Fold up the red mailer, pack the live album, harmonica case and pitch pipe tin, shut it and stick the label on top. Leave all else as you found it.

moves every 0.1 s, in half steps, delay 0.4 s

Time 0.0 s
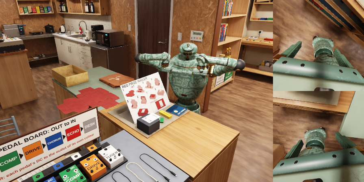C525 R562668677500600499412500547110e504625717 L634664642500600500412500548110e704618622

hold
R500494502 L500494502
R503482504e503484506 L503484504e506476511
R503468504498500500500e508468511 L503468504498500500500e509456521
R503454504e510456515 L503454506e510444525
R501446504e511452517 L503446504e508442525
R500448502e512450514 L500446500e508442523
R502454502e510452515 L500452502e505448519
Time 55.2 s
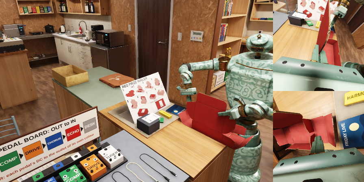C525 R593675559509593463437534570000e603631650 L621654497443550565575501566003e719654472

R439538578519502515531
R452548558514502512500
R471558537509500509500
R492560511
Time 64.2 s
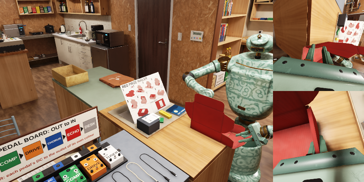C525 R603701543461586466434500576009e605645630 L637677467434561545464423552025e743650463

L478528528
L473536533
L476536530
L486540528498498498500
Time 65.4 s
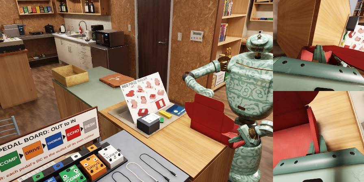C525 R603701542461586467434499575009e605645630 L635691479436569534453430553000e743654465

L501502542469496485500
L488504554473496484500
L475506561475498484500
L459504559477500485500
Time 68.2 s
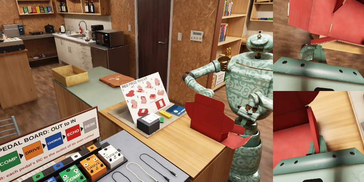C525 R603701543461586467435499576009e605645630 L670695515475597495435486575000e733648464

L426500477520504501500
L423500502519504495500
L427500526516506487500
L439500548511506482500
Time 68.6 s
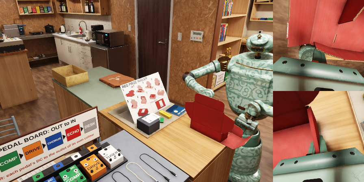C525 R603701543461586467435499576009e605645630 L662701503474596507436478573000e738650464

L455500564506506477500
L477498574502504475500
L494498576501504480500
L502498550500502488500
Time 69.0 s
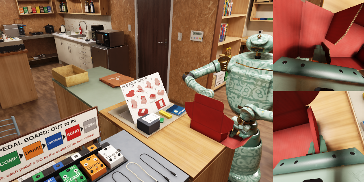C525 R603701543461586467435499576009e605645630 L646701505481596521437472572000e722650468

L502500514500500498500
L503500465498498514500
L507498428496494529500
L521488414497492533500
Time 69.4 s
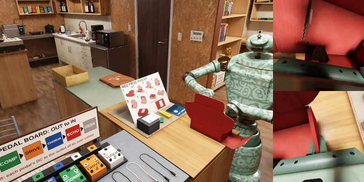C525 R603701543461586467435499576009e605645630 L642701520497597523435480574000e709648475

L534476418494494529500
L536452432491494522500e583486465
L531430442490494514500
L526414449487496506500
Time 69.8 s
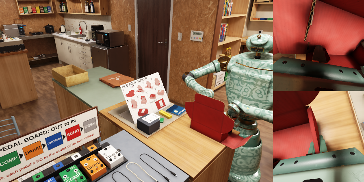C525 R603701543461586467434499575009e605645630 L643701511484596521436474572000e721650468

L521412454486496502500
L512442472
L502478489
hold
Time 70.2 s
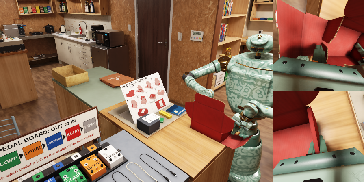C525 R603701543461586467434499576009e605645630 L650691499470594516437469571000e733646463

hold
L504512526509504493500
L507528547516508487500
L507548543517508489500
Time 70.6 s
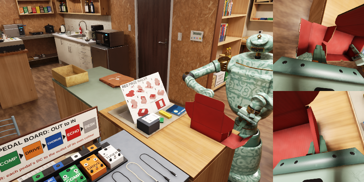C525 R603701543461586467435499576009e605645630 L653679492469595509436472572000e736639460

L504562528511504492500
L495568517
L480566513
L461552522502502498500
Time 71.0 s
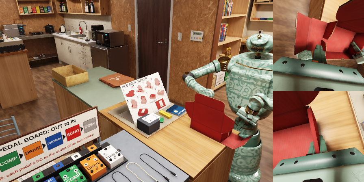C525 R603701543461586467435499576009e605645630 L654683498475595517437470572000e734641461

L449534534503502493500
L449516551504504485500
L459506563502504477500
L477500574501504478500
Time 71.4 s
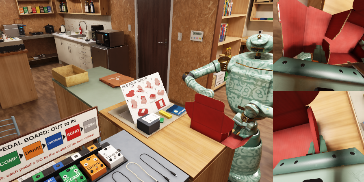C525 R603701543461586467435499576009e605645630 L651697502478595521437470572000e730649465

L496500576499504480500
L502500548498502488500
L500498514500500498500
L499498470500498512500
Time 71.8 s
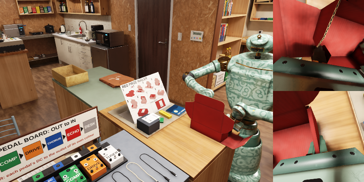C525 R603701543461586467435499576009e605645630 L643700511488596524436475573000e716649470

L502498439498496523500
L512496425496494529500e582520465
L523490428496494529500
L532476436498494523500
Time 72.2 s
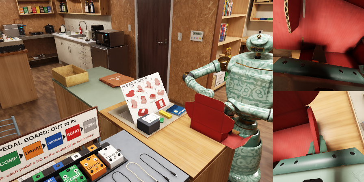C525 R603701543461586467434499576009e605645630 L642700522498597523435481574000e708648475

L534458444495494517500
L529440453494496511500
L522428458491496506500
L518420459490496502500
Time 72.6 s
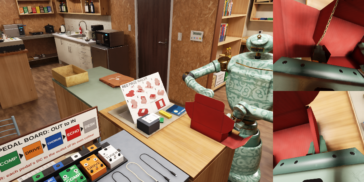C525 R603701543461586467434499575009e605645630 L645699506477595520437470572000e727650466

L514424461490498502500
L508452476
L503482491498500500500
hold
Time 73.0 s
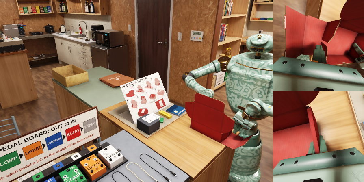C525 R603701543461586467434499576009e605645630 L651686496469594514437469571000e736642461

hold
L529508465495500495540
L558516430490500489540
L574520415488500488540
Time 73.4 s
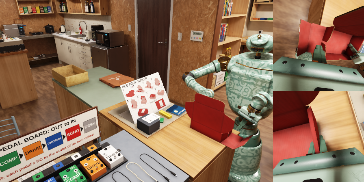C525 R603701543461586467435499576009e605645630 L653677492468594510437471572000e737638459

L570522420488500490539
L556532434489500492500
L541542451491500493500
L520554475495500495500
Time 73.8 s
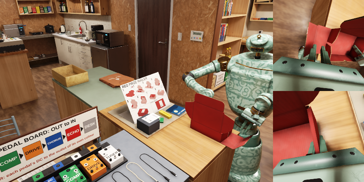C525 R603701543461586467435499576009e605645630 L660679482472596506436477573040e747636458

L501556496
L484542517500500502500
L473522533505500505500
L466504542511500508500
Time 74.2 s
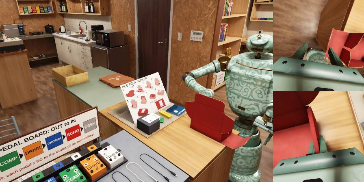C525 R603701543461586467434499576009e605645630 L671687470477597499435485575070e755636458

L464494542516500514500
L467492538521500519500
L473492533526500522500
L476492528528500524500
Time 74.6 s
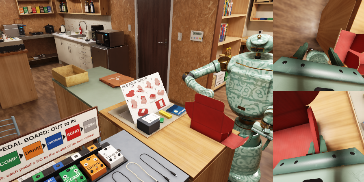C525 R603701543461586467435499576009e605645630 L667694474476597502435482574070e752641459

L476492526528500526500
L476492528528500526500
L474492530528500526500
L471490533528500524500
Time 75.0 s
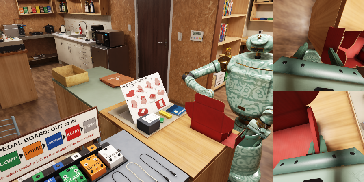C525 R603701543461586467434499575009e605645630 L662693480465592515438465571070e753643460

L467488538528500524500
L462484542523500521500
L462482544517500516500
L474486530509500509500
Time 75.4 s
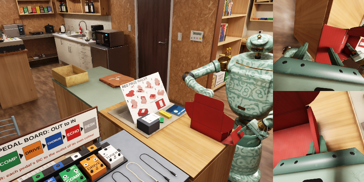C525 R603701543461586467434500575009e605645630 L656691487447578534448438559069e758647462

L490496512
hold
hold
L493502507498500498476
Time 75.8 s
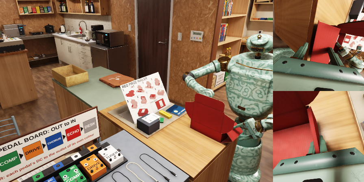C525 R603701543461586467435499576009e605645630 L649688495438564545457424549070e755652464

L486502514493498497500
L481502521491498497500
L479500523491496495500
L477496520485494494500
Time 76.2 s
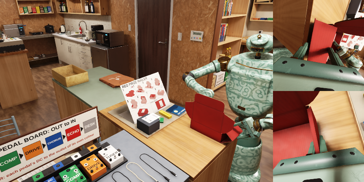C525 R603701543461586467435499576009e605645630 L648687496437563546458423548070e755652464

L477490518478492491500
L476488516472492490500
L476488516470492489500
L478494512468492487500
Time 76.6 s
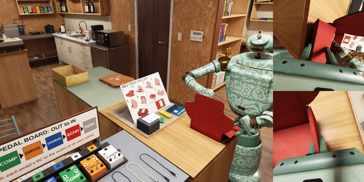C525 R603701543461586467435499576009e605645630 L645687499438568540454428552046e749652464

L481498507466492487500
L485506504466492487500
L488510502465494485500
L489516498465496485500
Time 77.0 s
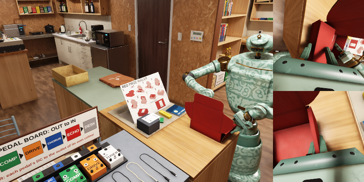C525 R603701543461586467436500576009e605645630 L641686503442579522446443562046e738650464

L491518495465496485500
L491522495466496487500
L491526495466498487500
L491532495464498491500
